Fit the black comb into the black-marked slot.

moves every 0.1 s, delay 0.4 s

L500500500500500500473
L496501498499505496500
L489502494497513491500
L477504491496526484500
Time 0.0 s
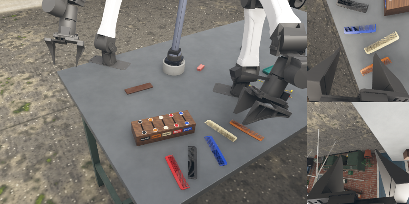C540 R418623449493581441598516511075 L565626384465588468497533594075

L466507490495538479500
L460510490495547475500
L459512491495552473500
L463513490495554473500
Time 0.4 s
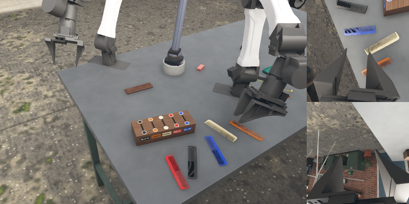C540 R418623449493581441598516511075 L560626382467590471512535593048

L468514489495555472500
L474515489494555472500
L480517489494556472500
L486519489494555473500
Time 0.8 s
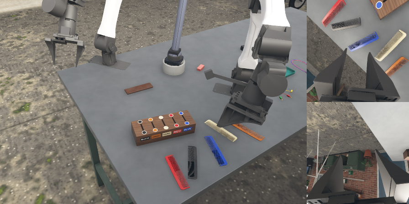C540 R418623449493581441598516511075 L546627378473594478555533577048

L489520487494554473500
L491520487494549476500
L492518489494540481500
L496517490496529486500
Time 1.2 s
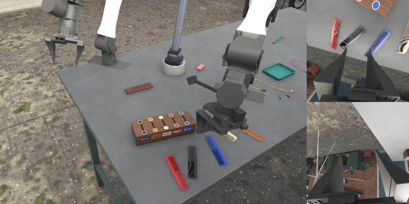C540 R418623449493581441598516511075 L535631373485597481591521536048

L500516491
L502513491498509495500
hold
hold
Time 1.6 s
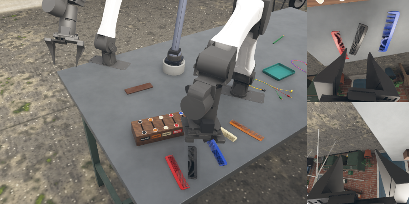C540 R418623449493581441598516511075 L530637370495598480600504496048

hold
L500504496
L498510490498500502500
L495518483497499504500
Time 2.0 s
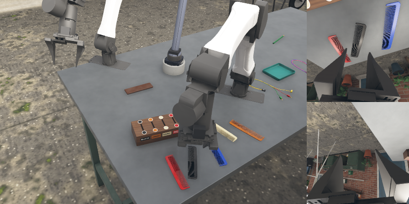C540 R418623449493581441598516511075 L530640368497598479599500489048

L494525481496498505500
L493529482497498505500
L494528487
L495525491
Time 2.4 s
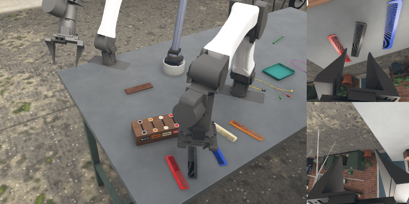C540 R418623449493581441598516511075 L530642367497598479599501490048

L497519495499500502500
L498514498500500501500
L498509498
L498506499
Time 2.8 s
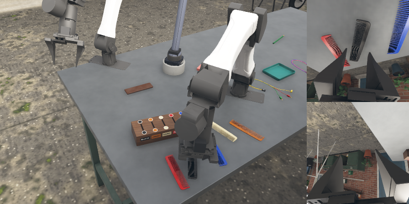C540 R418623449493581441598516511075 L530650364495597478600503491048

hold
hold
L498504499500500501460
L498504499500500501460
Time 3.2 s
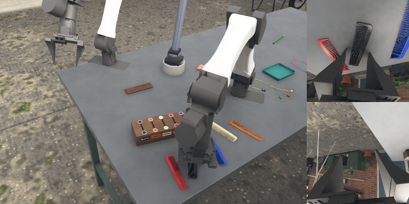C540 R418623449493581441598516511075 L530652364495597478600503491048

L497504499500500502460
L497504499500500502473
hold
hold
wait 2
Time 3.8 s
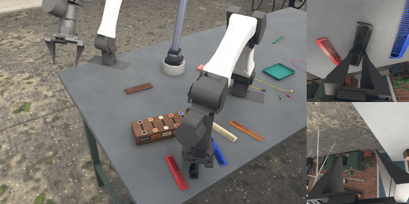C540 R418623449493581441598516511075 L530652364496597478600502491027

L499494503501486500500
L501484507502472499500
L500477511503457499500
L501473513502446499500
L499480516502440499500
L496490517502436499500
L494503517502435500500
L493513514501438500500
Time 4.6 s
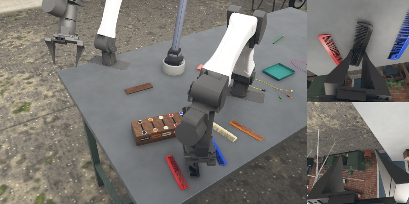C540 R418623449493581441598516511075 L529649364499597477599503511027

L494520508499451501500
L494522501498465501500
L496519497
L496515495
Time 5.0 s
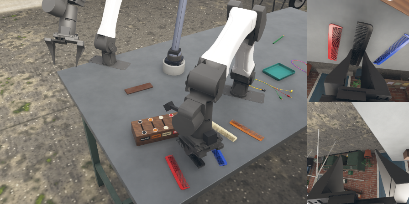C540 R418623449493581441598516511075 L527647370511598484576502565027

hold
hold
hold
L499504496499498500521
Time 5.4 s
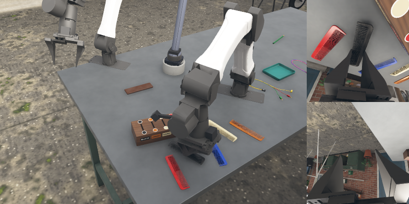C540 R418623449493581441598516511075 L526652371515598487556502583027

hold
hold
hold
L493500494499500506500
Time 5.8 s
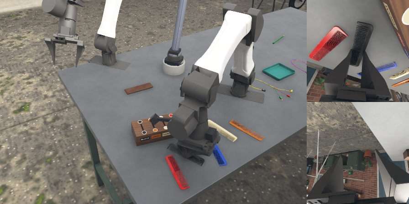C540 R418623449493581441598516511075 L526652371515598487554503584031

L490492501505503512500
L487486505511504520500
L485481507516505528500
L486479507519505532500
L489480508521505534500
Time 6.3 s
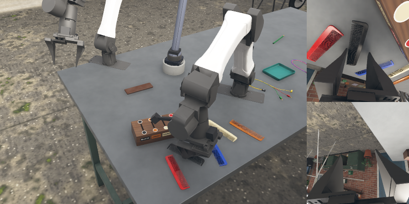C540 R418623449493581441598516511075 L527652373515598491554500584048

L491482507521505535500
L495486506521504534500
L497489505519503532500
L498492504516502527500
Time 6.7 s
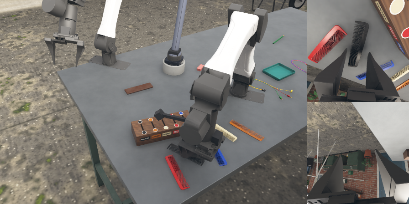C540 R418623449493581441598516511075 L526649372495600502554501584048

L498495503513502521500
L499497501509501515500
L499498501
hold
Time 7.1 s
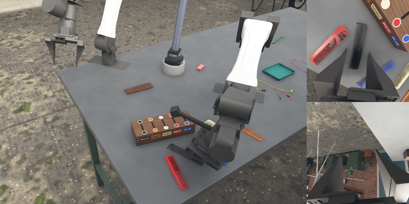C540 R418623449493581441598516511075 L527646371465591521554501584048

hold
L499506499500501503500
L500514496499500502500
L501519496499500502500
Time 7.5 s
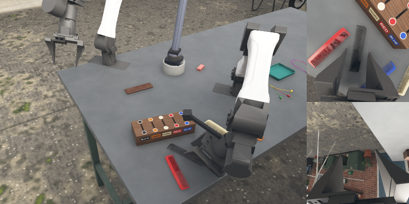C540 R418623449493581441598516511075 L527646371455585527554501584048

L500519496
L500515497499500502500
L499511498
hold
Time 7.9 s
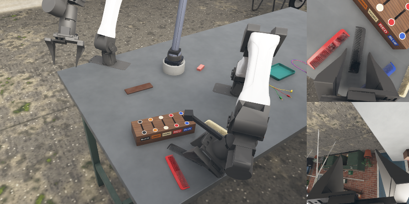C540 R418623449493581441598516511075 L527648371454584528554501584048

hold
L500504499499501500460
L500504499499501500460
L500504499499501500460
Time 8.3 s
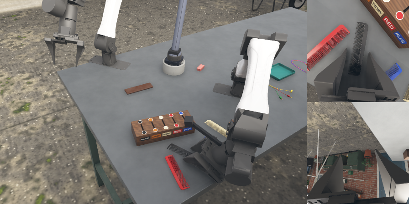C540 R418623449493581441598516511075 L527652371453584528554501584048

L500504498499501500473
hold
hold
hold
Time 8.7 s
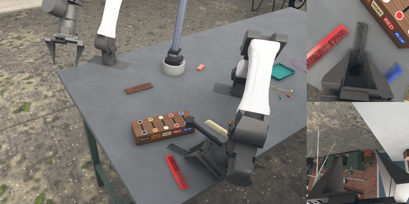C540 R418623449493581441598516511075 L527652371453583529554502584027

hold
L499495497499501499500
L496484496497504498500
L492470493485516500500
L489459494473528502500
L484453494461537504500
L480451493454541505500
L477454496452541505500
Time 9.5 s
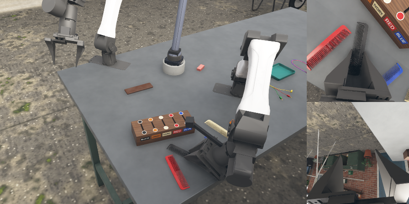C540 R418623449493581441598516511075 L525649369453584527556505583027

L475458498451541504500
L473461502451540504500
L471464505451540504500
L469466507451539505500
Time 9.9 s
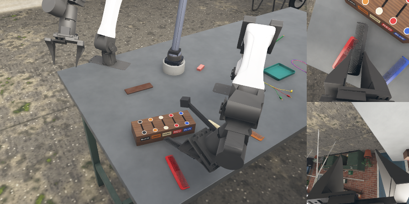C540 R418623449493581441598516511075 L520635368454588512575531558027

L468468508450539505500
L467470509449539506500
L467472510448539506500
L468475510448539507500
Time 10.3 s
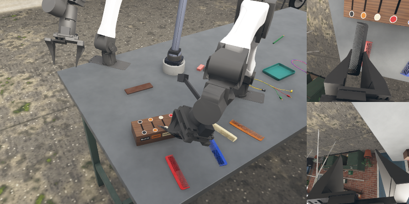C540 R418623449493581441598516511075 L511623372450586492586550509027

L468478510448539507500
L469482512449539508500
L471485514450539509500
L476490513456535509500
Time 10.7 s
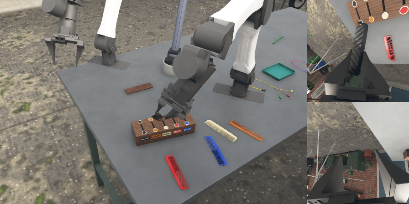C540 R418623449493581441598516511075 L502616380439576478576548456027

L481494510463529508500
L485501506473520506500
L490508504482513504500
L493510501489507502500
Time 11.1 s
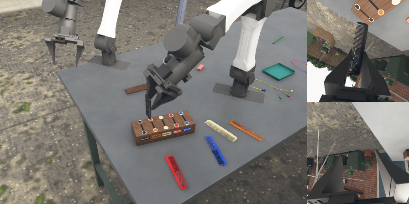C540 R418623449493581441598516511075 L495614387426563474550525417027

L496508500
hold
L497499498497501502500
hold
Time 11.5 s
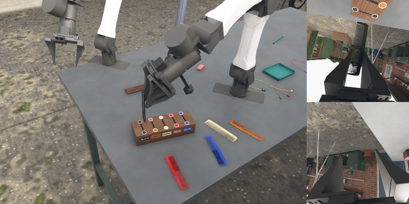C540 R418623449493581441598516511075 L492617391420555477532506405027

hold
L496502498498499502500
L495507498498498503500
L495510498
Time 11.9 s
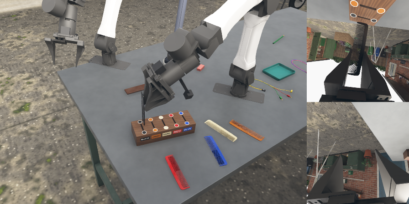C540 R418623449493581441598516511075 L492619391419553476530503405027

L496510497499498502500
L496506497
L496503497
L496502498
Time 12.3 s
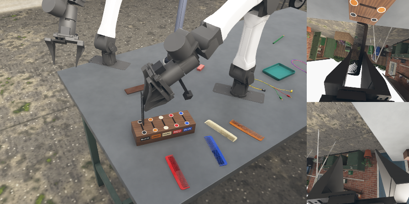C540 R418623449493581441598516511075 L492621392419553476530503405027

hold
L497502498500499501500
L498503498
hold
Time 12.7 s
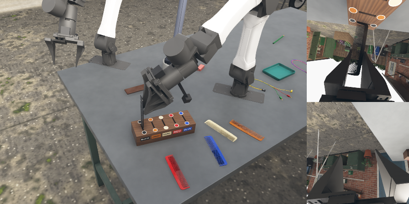C540 R418623449493581441598516511075 L491623391419553476530503405027

L499504499
hold
hold
L499505499499500503500
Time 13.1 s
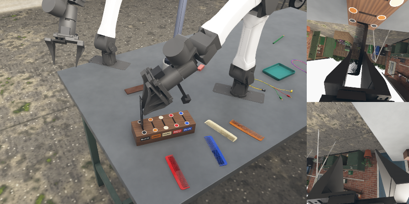C540 R418623449493581441598516511075 L491623391418552475531503405027

L498507499498501506500
L498513499499501505500
L497515500
L496514501500501503500
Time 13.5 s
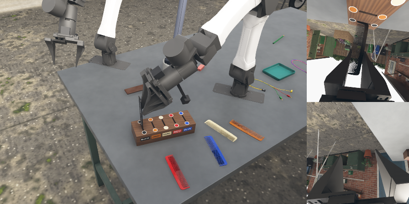C540 R418623449493581441598516511075 L491623391418551475531503405027

L497512501
L498509501501501502500
L498507501
L498504501501501501500
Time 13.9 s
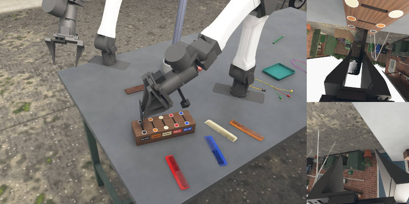C540 R418623449493581441598516511075 L491629391417549475530503405027

hold
hold
L498501501501501501524
hold
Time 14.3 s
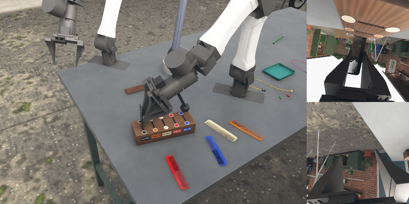C540 R418623449493581441598516511075 L491631391416549475530503405027

hold
hold
L499498501500500501509
L504495502
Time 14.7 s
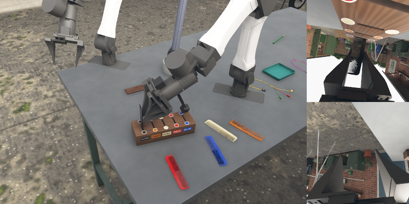C540 R418623449493581441598516511075 L491632391416549476530504405051

L511490504
L522479507
L530471510
L535465513
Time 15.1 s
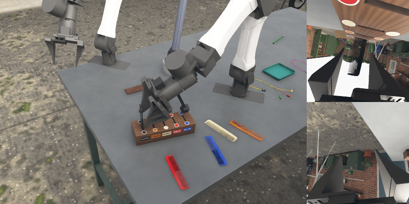C540 R418623449493581441598516511075 L491632391416549476530504405060

L536465514
L532471515
L525478514
L518489513
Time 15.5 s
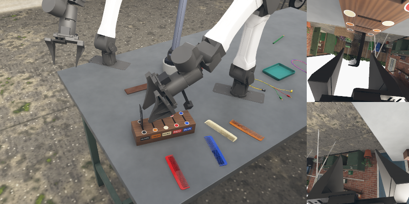C540 R418623449493581441598516511075 L496624392415545473531503405060

hold
hold
hold
hold
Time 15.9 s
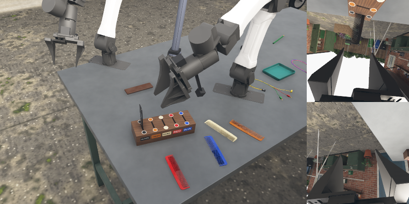C540 R418623449493581441598516511075 L504612394415545473531502405060

hold
hold
hold
hold
